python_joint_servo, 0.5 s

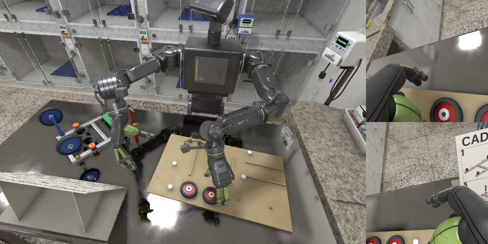R joints 82 40 -52 75 77 -80 73, 630 -195 243, 0 71 -70, 87 -35 -36, 96, tips 15 -12 123, 23 103 125, 7 106 125, -10 40 66, -22 39 59. L joints 88 10 -89 65 53 -86 88, 638 51 84, -1 -4 -100, -87 -50 3, 96, tips 15 12 123, 24 -105 124, 6 -106 125, -10 -40 66, -21 -39 60. Torso joints 437. Base. Camera 978 -14 725, -72 -10 -69, -15 99 1
right.servo_j([1.431, 0.697, -0.912, 1.315, 1.346, -1.401, 1.268])
right.gripper.move(0.096)
right.move_thumb(0.015, -0.012, 0.123)
right.move_index(0.023, 0.103, 0.125)
right.move_middle(0.007, 0.106, 0.125)
right.move_ring(-0.010, 0.040, 0.066)
right.move_little(-0.022, 0.039, 0.059)
left.servo_j([1.536, 0.169, -1.551, 1.139, 0.918, -1.500, 1.528])
left.gripper.move(0.096)
left.move_thumb(0.015, 0.012, 0.123)
left.move_index(0.024, -0.105, 0.124)
left.move_middle(0.006, -0.106, 0.125)
left.move_ring(-0.010, -0.040, 0.066)
left.move_little(-0.021, -0.039, 0.060)
torso.move(0.437)
base.move(0.000, 0.000, 0.000)

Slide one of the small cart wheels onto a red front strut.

right.servo_j([1.430, 0.699, -0.911, 1.311, 1.348, -1.401, 1.262])
right.move_thumb(0.015, -0.011, 0.123)
right.move_index(0.023, 0.105, 0.125)
right.move_middle(0.007, 0.105, 0.125)
right.move_ring(-0.010, 0.041, 0.065)
right.move_little(-0.021, 0.039, 0.059)
left.servo_j([1.534, 0.133, -1.571, 1.105, 0.895, -1.508, 1.526])
left.move_index(0.024, -0.106, 0.124)
